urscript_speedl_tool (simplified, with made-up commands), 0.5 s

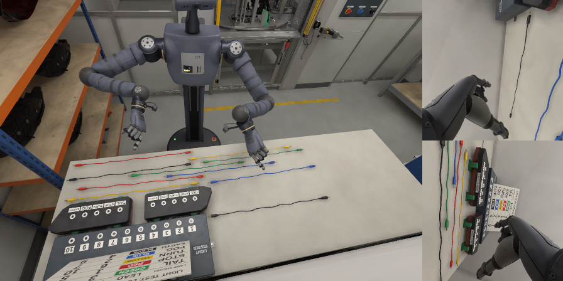R -330 695 518, -62 57 -55, 65 -2 -76, 72, tips 15 -12 123, 15 106 124, 6 44 74, -10 40 67, -21 39 60. L 275 706 457, 72 69 -13, 14 4 99, 72, tips 15 12 123, 15 -106 124, 6 -44 75, -10 -40 66, -21 -39 60. Base. Camera 908, 5 79 61, 100 -6 0

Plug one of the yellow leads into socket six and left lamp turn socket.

right: speedl(in_tool([0.057, -0.015, -0.030, 0.63, 0.57, 0.62]), a=5)
right: rq_move(65)
right: set_thumb([0.000, 0.000, 0.000])
right: set_index([0.000, 0.000, 0.000])
right: set_middle([0.000, 0.000, 0.000])
right: set_ring([0.000, 0.000, 0.000])
right: set_little([0.000, 0.000, 0.000])
left: speedl(in_tool([0.000, 0.000, 0.000, 0.00, 0.00, 0.00]), a=5)
left: rq_move(65)
left: set_thumb([0.000, 0.000, 0.000])
left: set_index([0.000, 0.000, 0.000])
left: set_middle([0.000, 0.000, 0.000])
left: set_ring([0.000, 0.000, 0.000])
left: set_little([0.000, 0.000, 0.000])
set_base([0.000, 0.000, 0.000])
